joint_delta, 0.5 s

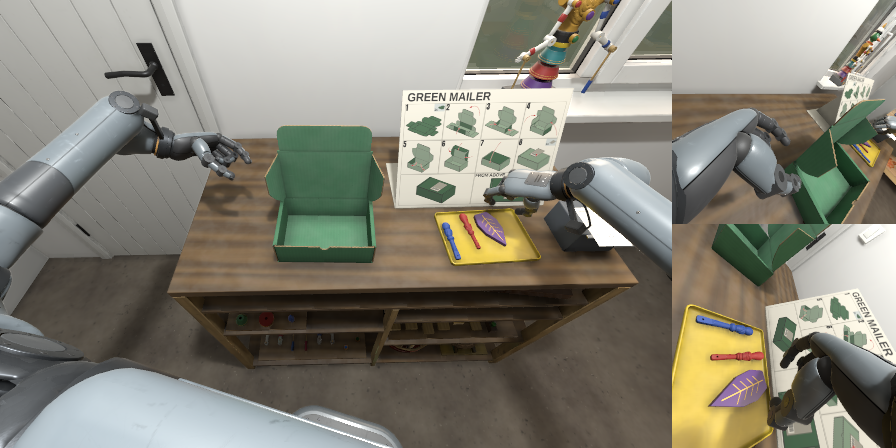R joints 44 57 -46 84 88 -45 -53, 685 -255 874, 32 -7 -94, 37 93 5, 28, tips 17 16 117, 26 76 117, 6 44 73, -13 40 65. L joints 13 68 -7 84 119 -65 14, 561 373 956, -17 -84 -52, -97 6 22, 28, tips 17 -15 124, 26 -77 125, 6 -43 75, -13 -41 67. Torso joints 657. Base. Head 15 52. Camera 123 20 1405, 59 16 -79, 26 -97 0

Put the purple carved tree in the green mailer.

R457501467580171552932512t500492499i500508500m500500503r500500503 L500500500500500500500499t499500500i500500500m500500500r500500500 B500500500
